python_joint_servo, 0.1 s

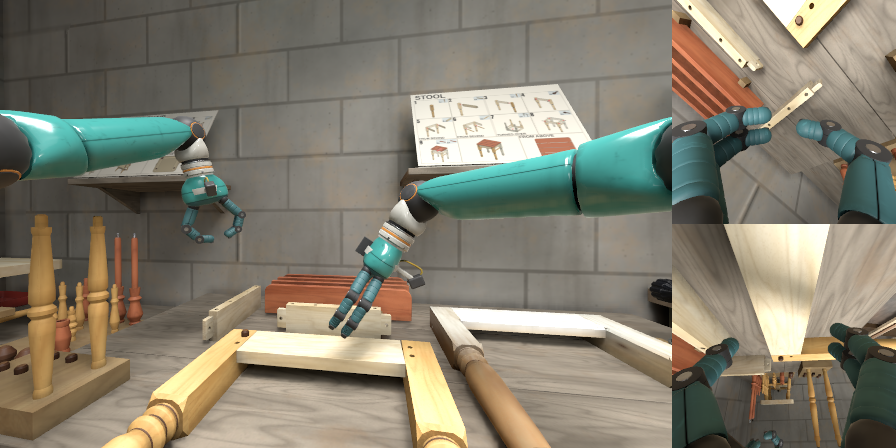R joints 106 28 -68 54 105 -65 -142, 622 95 797, -4 55 -84, -100 -7 0, 97, tips 0 -58 145, 12 56 147, -12 57 147. L joints 92 63 -27 57 72 -98 -37, 681 397 917, 25 -15 -96, -67 69 -28, 23, tips 0 21 130, 12 -20 130, -12 -20 130. Torso joints 365. Base. Head 12 0. Camera 181 19 959, 98 21 -1, 21 -98 0
right.servo_j([1.857, 0.483, -1.195, 0.940, 1.837, -1.140, -2.477])
right.gripper.move(0.097)
right.move_thumb(0.000, -0.058, 0.145)
right.move_index(0.012, 0.056, 0.147)
right.move_middle(-0.012, 0.057, 0.147)
left.servo_j([1.613, 1.100, -0.467, 0.993, 1.249, -1.702, -0.638])
left.gripper.move(0.023)
left.move_thumb(0.000, 0.021, 0.130)
left.move_index(0.012, -0.020, 0.130)
left.move_middle(-0.012, -0.020, 0.130)
torso.move(0.365)
base.move(0.000, 0.000, 0.000)
head.move(0.211, 0.008)

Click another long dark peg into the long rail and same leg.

right.servo_j([1.857, 0.483, -1.196, 0.941, 1.837, -1.140, -2.476])
right.gripper.move(0.099)
right.move_thumb(0.000, -0.059, 0.145)
right.move_index(0.012, 0.057, 0.147)
left.servo_j([1.503, 1.207, -0.315, 1.094, 1.406, -1.764, -0.473])
left.move_thumb(0.000, 0.020, 0.129)
